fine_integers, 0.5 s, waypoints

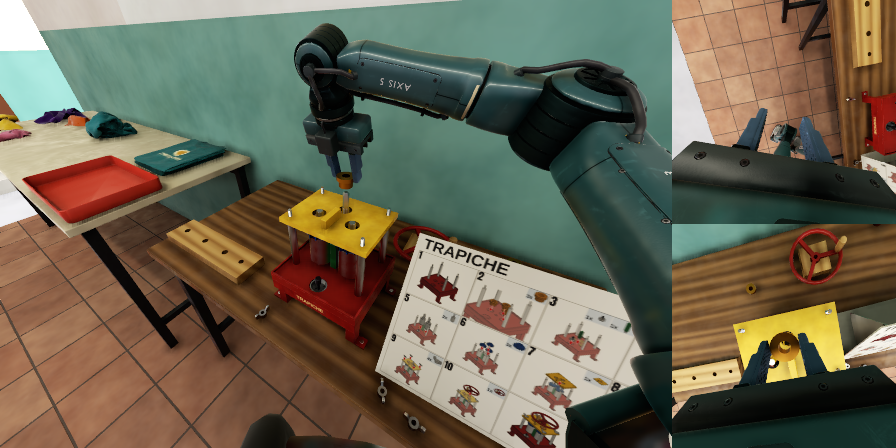R 562 -145 338, 23 -25 -94, -72 -70 1, 39. L 334 342 352, 25 8 -96, 34 -94 1, 46. Base. Head -13 36. Camera 114 -20 550, 79 -18 -59, -23 -97 0
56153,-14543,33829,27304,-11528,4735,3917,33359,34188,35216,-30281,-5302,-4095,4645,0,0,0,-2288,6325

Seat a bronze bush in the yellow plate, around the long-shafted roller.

55998,-14651,32067,27305,-11523,4732,2585,33344,34187,35191,-30282,-5303,-4096,4645,8,16,-3,-2260,6329
